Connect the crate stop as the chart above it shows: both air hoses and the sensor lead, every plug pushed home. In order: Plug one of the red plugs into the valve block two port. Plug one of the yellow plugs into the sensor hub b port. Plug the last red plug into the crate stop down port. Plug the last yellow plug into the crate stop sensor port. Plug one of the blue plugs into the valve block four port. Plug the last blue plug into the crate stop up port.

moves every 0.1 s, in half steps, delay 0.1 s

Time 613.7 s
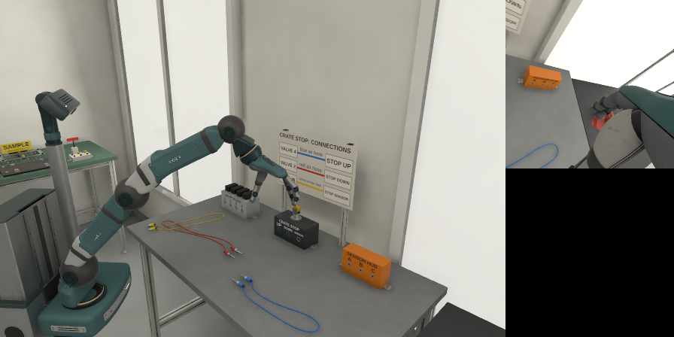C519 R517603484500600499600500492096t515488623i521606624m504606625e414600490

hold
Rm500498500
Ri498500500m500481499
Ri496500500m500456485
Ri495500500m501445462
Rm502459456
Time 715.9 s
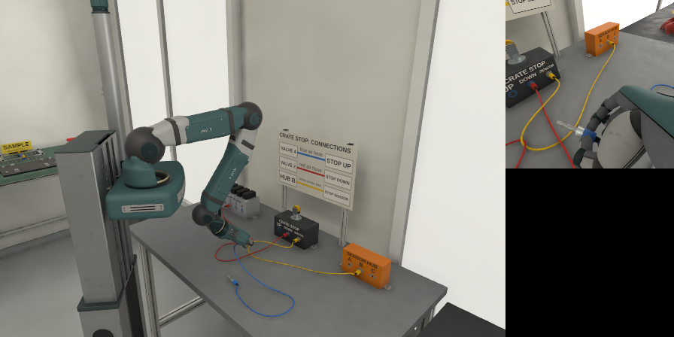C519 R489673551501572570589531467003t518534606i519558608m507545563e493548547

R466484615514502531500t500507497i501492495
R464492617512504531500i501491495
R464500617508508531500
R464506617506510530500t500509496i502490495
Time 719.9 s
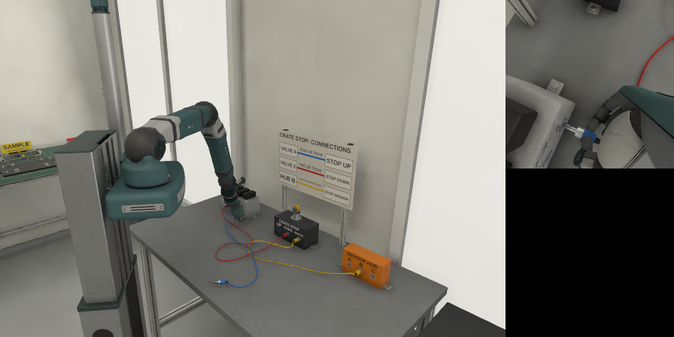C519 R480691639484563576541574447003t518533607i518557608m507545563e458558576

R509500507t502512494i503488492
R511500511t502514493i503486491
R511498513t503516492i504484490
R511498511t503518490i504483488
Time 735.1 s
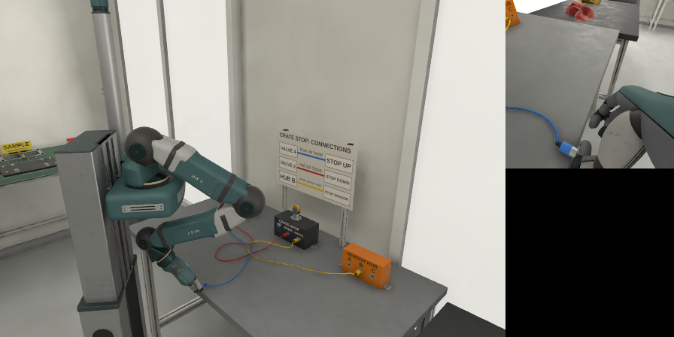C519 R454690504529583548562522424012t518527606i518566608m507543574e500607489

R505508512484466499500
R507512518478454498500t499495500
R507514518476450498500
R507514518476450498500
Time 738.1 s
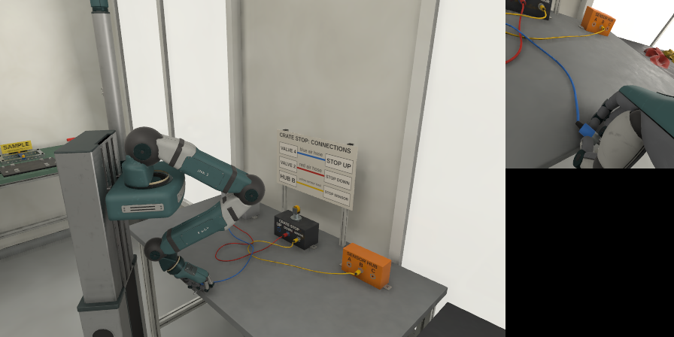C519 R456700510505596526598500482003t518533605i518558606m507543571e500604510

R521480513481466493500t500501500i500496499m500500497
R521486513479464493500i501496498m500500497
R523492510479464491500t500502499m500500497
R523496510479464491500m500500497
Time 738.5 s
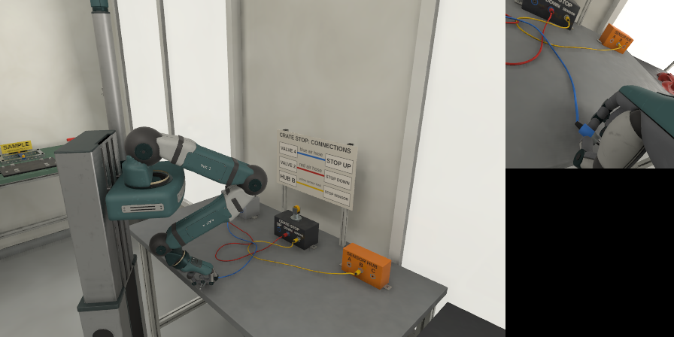C519 R460697512504599513600495507003t518533606i518558608m507543567e502597516

R521498513477464492500
R521498513477464490500m500501498
R521498513479464489500
R521500513479464489500
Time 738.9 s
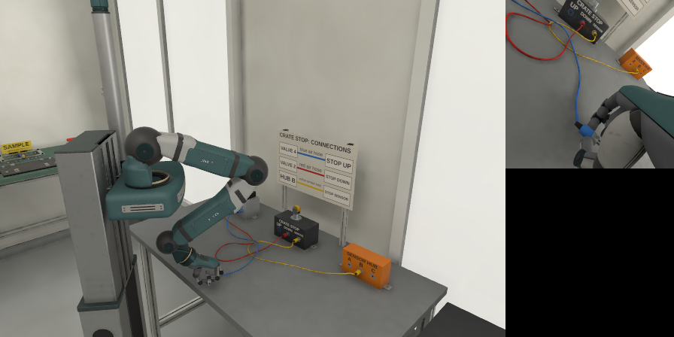C519 R465696513510599498594491534003t517533606i519558608m507544564e503592522

R521500513477464490500m500501499
R521498513477466490500
R521498511477466490500
R521500511479466487500
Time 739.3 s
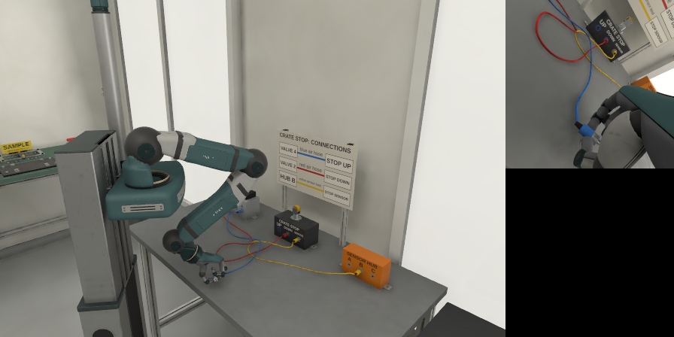C519 R470696515519597485580493559004t518533606i519558608m507545563e502588527

R519506511479468489500
R519510511481472489500
R517516509483474489500
R513520507485480491500
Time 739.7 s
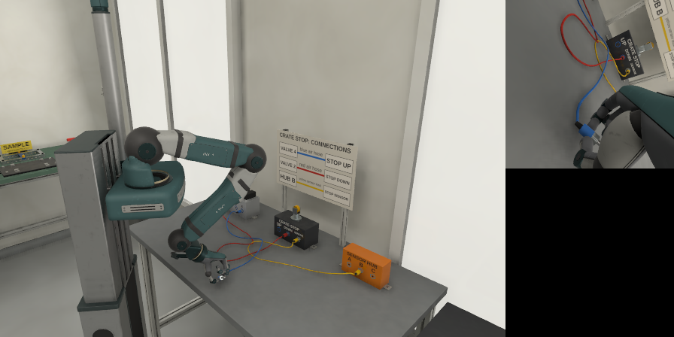C519 R475697517532592476564497577004t517533606i519558608m507545563e501587531

R506514504492488497500
hold
hold
Rt501503498i501495498
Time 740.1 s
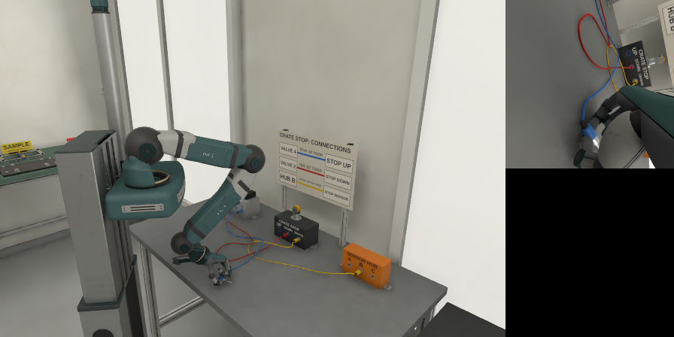C519 R476699518536589474558500581003t518533606i519558607m507545563e501588531

Rt501504498i501494498
Rt501505497i501493497m500500499
R500488500t501506497
R500468500t501507497i501492496
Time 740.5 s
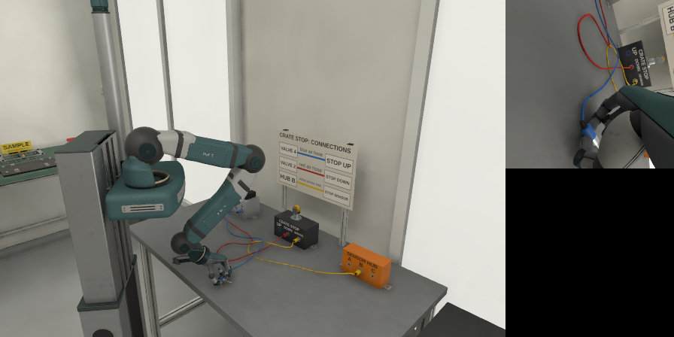C519 R476699518536590474558500581003t518534606i519558607m507545563e501587531

R502444500t500505497i501493496
R502428498t500502498i500496498
R500440498t500501499i501497499
Rt500502498i501496498
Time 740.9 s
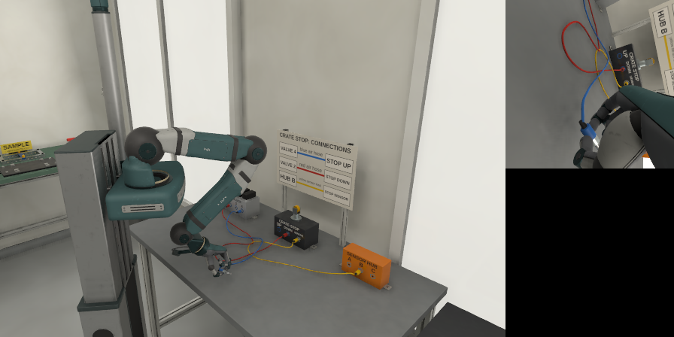C519 R476687518536590474558500581003t518534606i518558607m507545562e503576532

R500494500t500503498i501494497
Rt500501499i500496498
hold
hold
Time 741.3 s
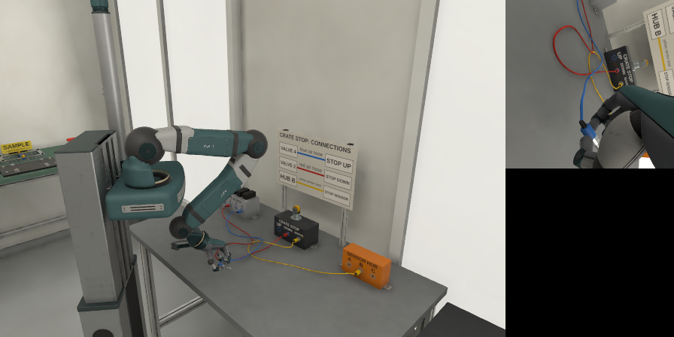C519 R476685518536590474558500581003t518533606i518558607m507545562e503575532

R509494511494490500500
R518482531486476503500
R528470552478464506500
R537464571473454508500t500502499
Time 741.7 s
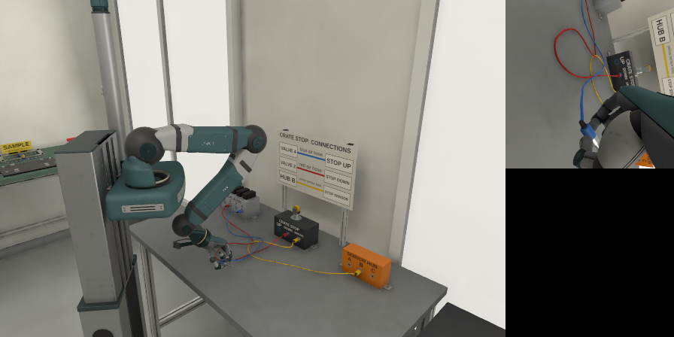C519 R479683522538588472548507587003t518533606i518558607m507545562e500563538

R544466583469448508500
R546472587467446508500t500503498i501495497
R547480591467446510500t500504498i501494497
R547488593467446510500t500505497i501493496
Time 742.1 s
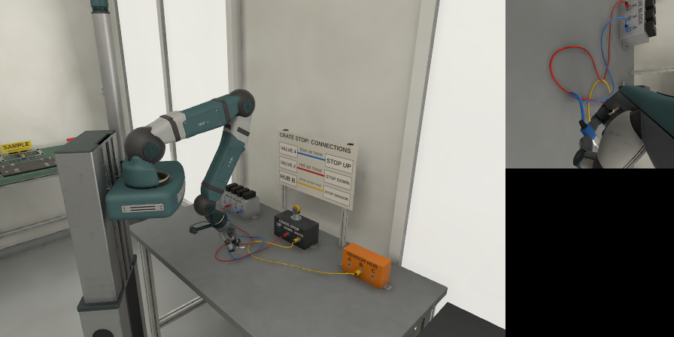C519 R489676539545584468511530595003t518533606i518558607m507545562e488536547

R549496597467446510500t500506497i501492496
R549506599469446510500t501507496i502492496
R547518597471448510500
R545534591473450512500
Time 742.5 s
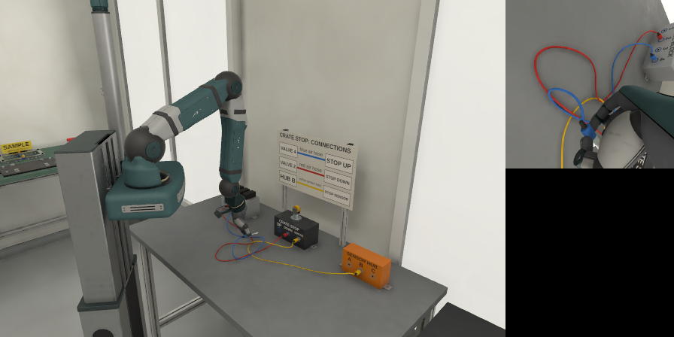C519 R501676559552579468472552581003t518534606i519557607m507545562e481531552

R544544585475456510500
R544552577481464509500
R543548567486474507500
R544540559492482505500
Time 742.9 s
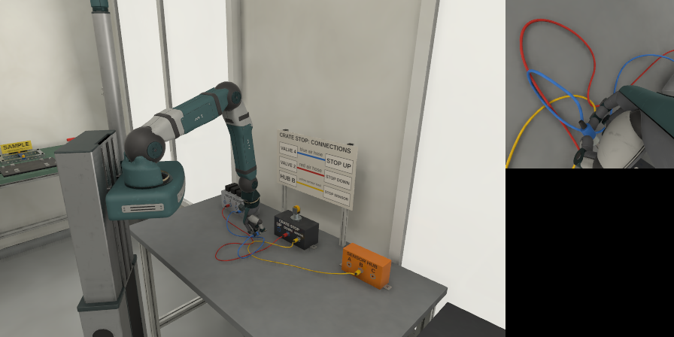C519 R512686576556578471446560559002t518534606i520558607m507545562e482545558

R542528549496490502500
R535518540
R524510524500498500500
R511504509t501508496i501491496
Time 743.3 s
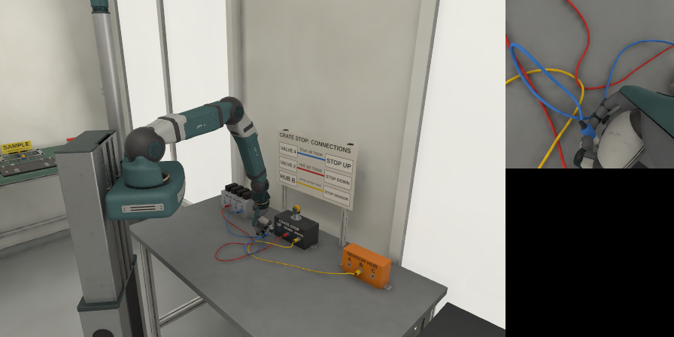C519 R520691586556578472441561553002t518534606i520558607m507545562e483554559

hold
Rt500505498i500493498
Rt500503499i499495499
Ri499495498
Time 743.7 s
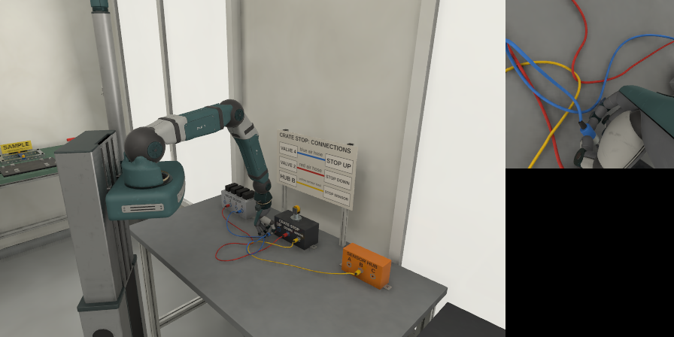C519 R521692587556578473441561552003t518534606i519558608m507545562e483554559

hold
R500498500502502500500
R502498502504504498500
R504500504506504496500
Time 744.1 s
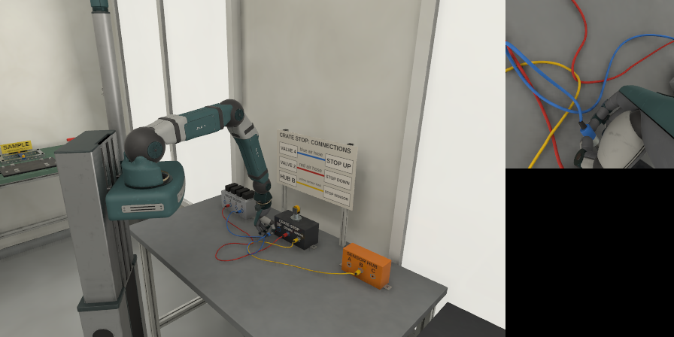C519 R521692587556578472441561553003t517534607i518558608m507545562e483554559

R504500504506504496500
R502498504508504495500
R502498504508504495500
R504500506506504496500
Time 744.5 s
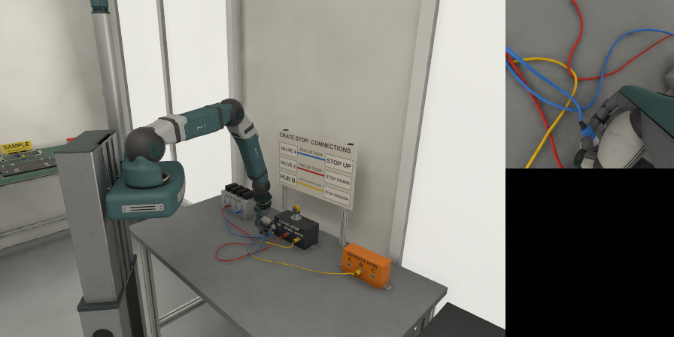C519 R522691588558577474446560558003t517534607i518558608m507545562e483553559

R509500507504504498500
R509500509504502498500
R511500509
R509500507500500500500
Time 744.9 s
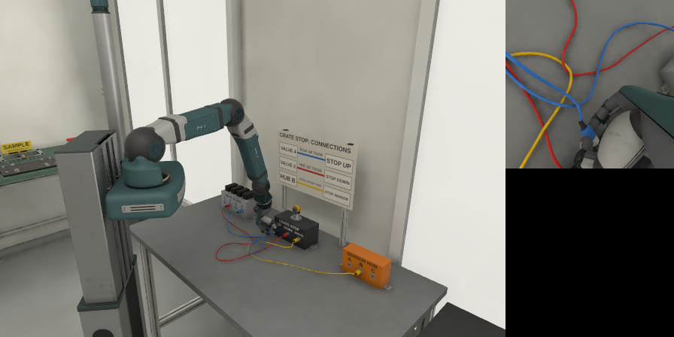C519 R524691590559577475448560561003t517534606i518558608m507545562e483554559

Ri501494497
R502498502
hold
hold
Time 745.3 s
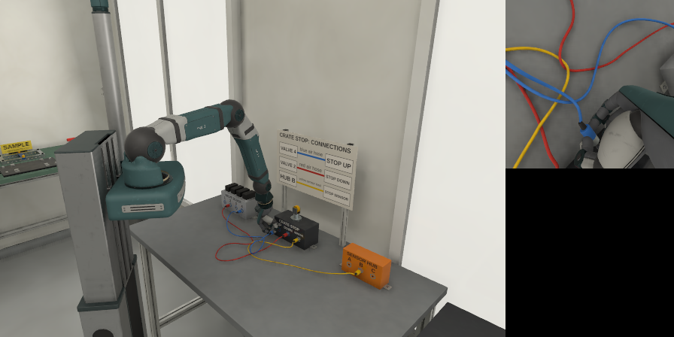C519 R525691590559577475448560561003t517533607i518558608m507545562e483555559

hold
Rt500505497m500500501
Rt501507496i502491495
R502500502t501508496
Rt501509496i502490495
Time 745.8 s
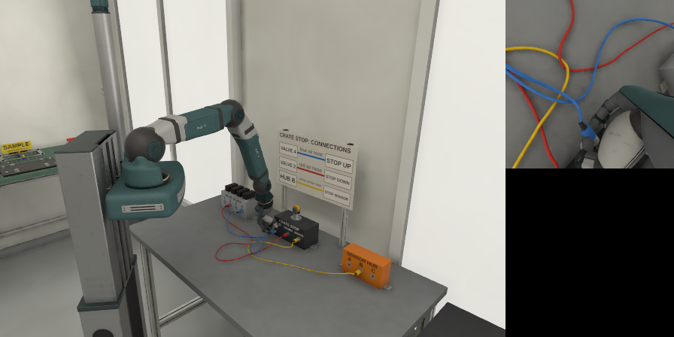C519 R525691590559577475448560561003t517534606i519557608m507545563e483555559

R502500504
R504498506m500500499
R506498506
R509498507t501510495i501490494
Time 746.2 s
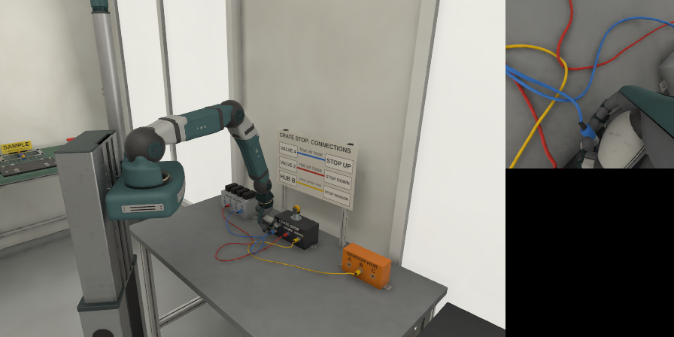C519 R525691591559577475448560561002t517534606i519557608m507545563e483555559

R513498511t501512494i502488493
R513498513t501514493i503486492
R511498509t501515492i503485491
R509498507t502517490i504483489
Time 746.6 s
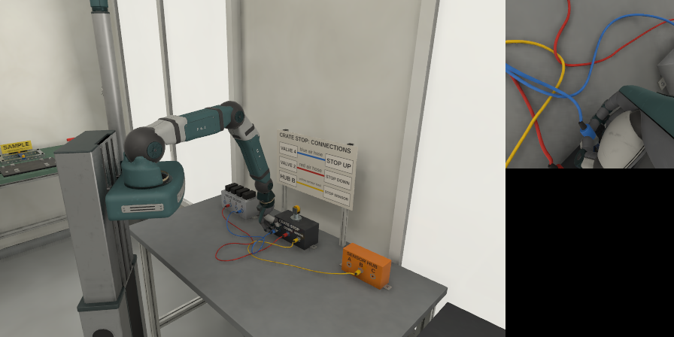C519 R527691592559577475448560561002t517534606i519557608m507545562e483556559

R504498504t502519489i504482488
R500498502
hold
hold
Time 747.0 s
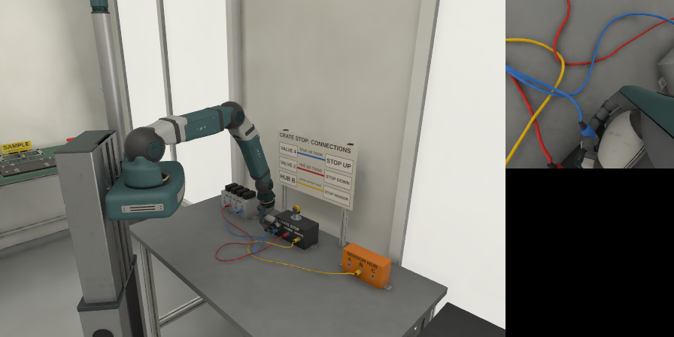C519 R527691592559577475448560561002t517534606i519557608m507545562e483556559

R500498500t502514493i503486492
Rt500505498i501495498
R498498498t500499500i500501500
R496500496t500497500i500503499
R485500485t500495499i499504499
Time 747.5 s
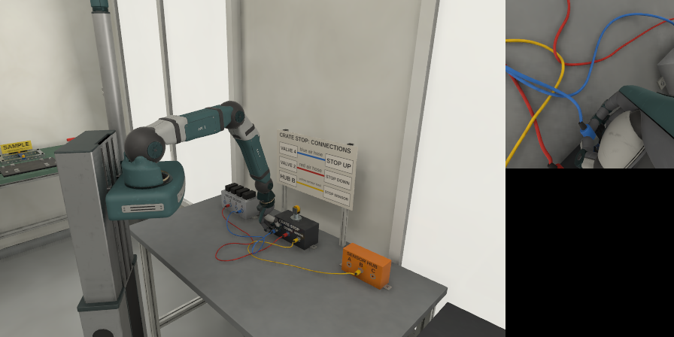C519 R527691592559577475448560561004t517533607i518559609m507545562e483556559

R474500476
R481498483t500498500m500500501
Rt501501500i500502500m500499505
Rm500499506
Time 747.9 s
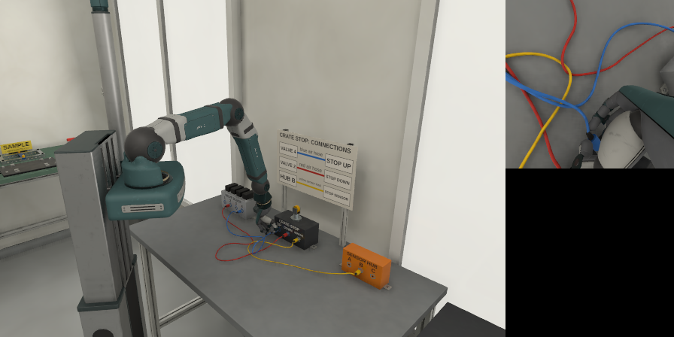C519 R523691589559577475448560561010t517529606i518562608m507545563e483553559

Rt501501500m500500506
R500500498t500505500i500495500m499500508
hold
hold
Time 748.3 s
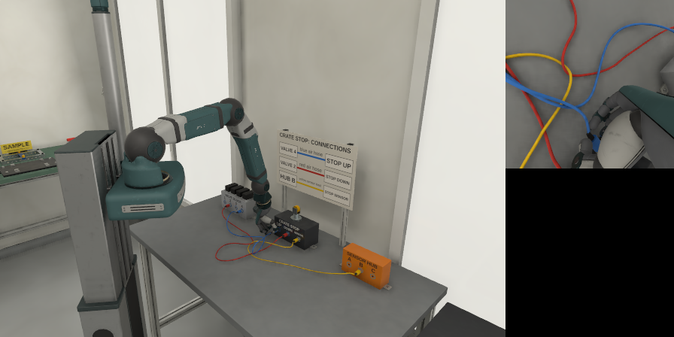C519 R523691589559577475448560561007t517531606i518562608m507544570e483553559

Rt500502500i500495500m500500501
Ri501495500
Rt501502501i501495500
Rt500498500i501494499
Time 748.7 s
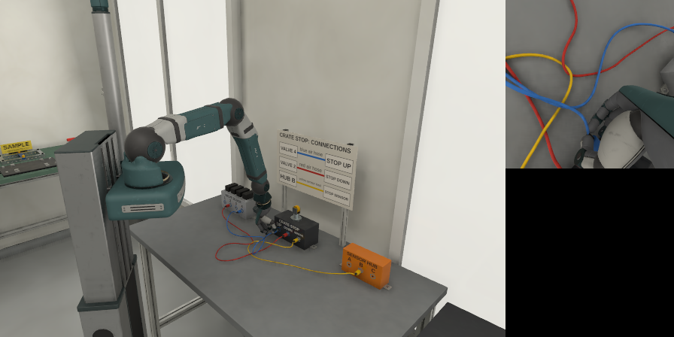C519 R523691589559577475448560561000t517535606i519557609m506544574e483553559

Ri500496499
Rt501506496i501492495m500500499
Rt502515493i503487491m500500497
Rt503519489i504483487
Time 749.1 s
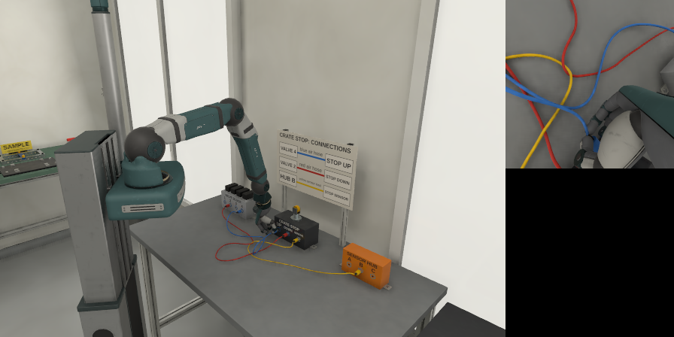C519 R523691589559577475448560561000t517535605i519554608m506544573e483553559

Rm500500497
R500500502t503517490i504484489m500500497
R507498508m500500497
R515496515m500500497
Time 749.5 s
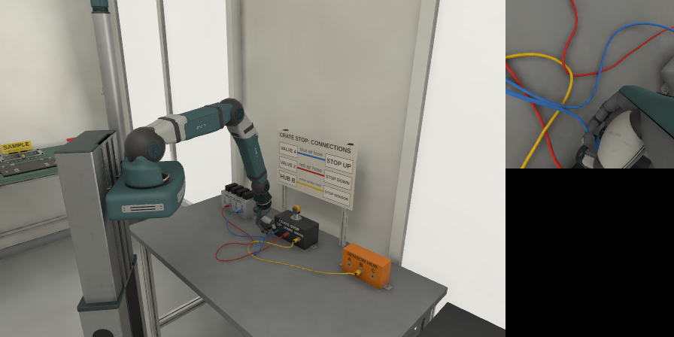C519 R523691589559577475448560561000t518538605i519553607m506544569e483554559

R522496520m500500497
R526496524m500500497
R528494526m500500497
R524494522m500500497
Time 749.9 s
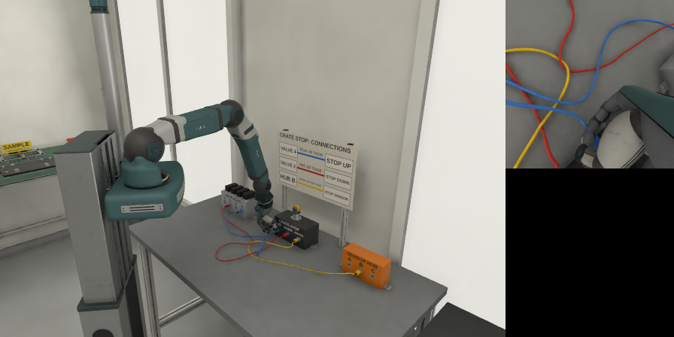C519 R526691591559577475448560561000t519538604i519553607m506544566e483556559

R519494519
hold
R511496509m500501499
R502498502
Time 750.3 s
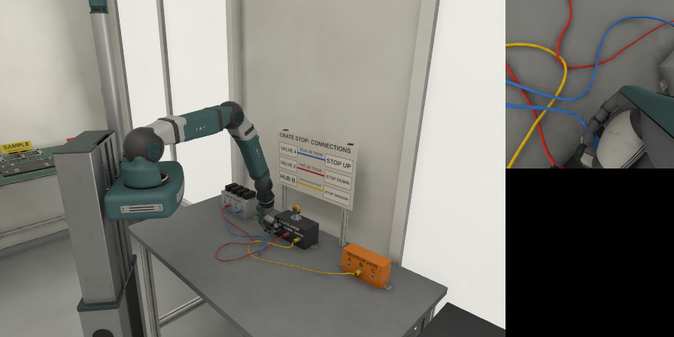C519 R526691591559577475448560560000t520538604i519553607m506544563e483556559

R500498502
R502498502
hold
hold
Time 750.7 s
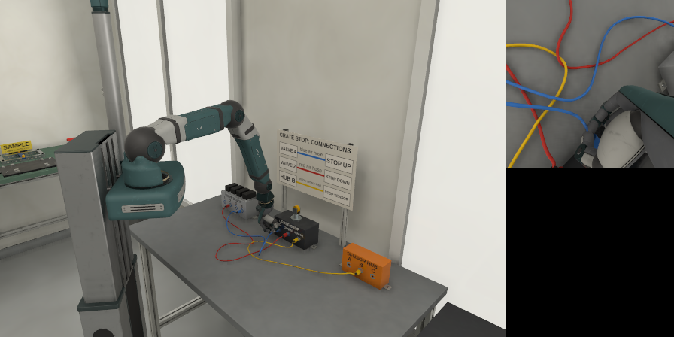C519 R526691591559577475448560561000t519538604i519553607m506545563e483555559

R502498502t500514492i503486490m500500501
Rt499505498i501496496m500501504
R500498500t499494502i499509500m500499508
R496494500t498489502i498513500m500499509
R482476505500496500500t498490501i498513500m500499507
